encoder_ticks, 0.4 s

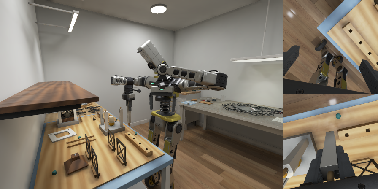R joints 94 14 -88 105 -86 91 91, 358 14 215, 1 0 -100, -1 100 0, 22. L joints 141 81 -123 121 -74 102 -106, 327 351 291, 0 0 -100, 56 -83 0, 110. Torso joints 478. Base. Camera 790 860 486, -54 -83 -17, -84 55 -1
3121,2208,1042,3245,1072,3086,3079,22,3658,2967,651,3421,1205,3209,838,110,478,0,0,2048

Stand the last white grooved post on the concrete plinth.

3120,2454,1059,3454,1089,3104,3043,0,3658,2967,651,3421,1204,3208,838,110,478,0,0,2048
